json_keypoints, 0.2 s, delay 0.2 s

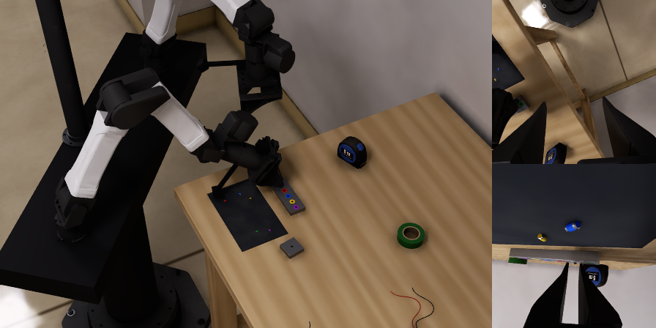R 474 -15 24, 79 29 -55, -35 94 -1, 14. L 354 118 141, 4 1 -100, -32 95 -1, 75. Camera 765 -1341 1497, -19 67 -72, 97 24 -3
{"right": {"points": [380.0, -49.9, 89.6, 480.4, -31.5, 24.3, 468.5, 0.7, 23.9]}, "left": {"points": [349.4, 117.0, 260.9, 338.8, 162.9, 140.7, 369.1, 72.8, 141.2]}}

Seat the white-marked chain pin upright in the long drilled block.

{"right": {"points": [378.7, -51.1, 99.0, 478.8, -33.1, 32.9, 466.8, -0.9, 32.5]}, "left": {"points": [349.4, 116.8, 260.8, 338.8, 162.6, 140.6, 369.1, 72.6, 141.1]}}
